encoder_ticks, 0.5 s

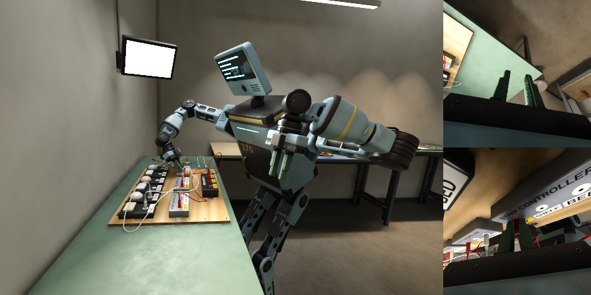R joints -37 125 32 103 147 -64 -116, 388 -281 49, -39 53 -75, -80 -60 0, 11. L joints 148 89 -95 127 -81 102 -139, 366 419 244, 21 1 -98, -3 100 0, 27. Torso joints 413. Base. Camera 826 845 443, -51 -83 -21, -86 52 5
1627,3466,2417,3218,3716,1324,727,11,3729,3061,969,3497,1129,3208,464,27,413,0,0,2048

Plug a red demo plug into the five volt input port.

1641,3466,2407,3232,3708,1337,738,0,3731,3060,971,3496,1131,3210,464,27,412,0,0,2048
